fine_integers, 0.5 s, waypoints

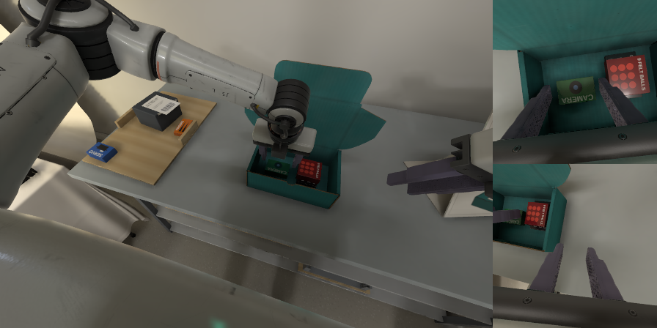R 429 -226 161, 31 30 -90, 2 -95 -31, 39. L 504 32 61, 34 -1 -94, -2 -100 0, 79. Base. Head 17 52. Camera 142 22 485, 59 18 -79, 29 -96 0
42912,-22569,16085,-27922,462,-4473,3857,50433,3189,6062,30898,-244,5478,7897,0,0,0,2980,9079

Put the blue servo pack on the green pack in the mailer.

42901,-22569,16079,-27924,464,-4475,3857,49153,9142,12499,30885,-350,5610,7897,2,-3,2,2959,9075
